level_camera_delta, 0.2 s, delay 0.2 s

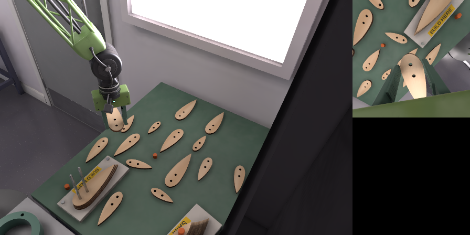R -178 678 647, 4 99 -10, -93 1 -35, 52. Camera 827, 3 70 71, 100 -4 0

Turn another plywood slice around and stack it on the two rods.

R459470413500558501496
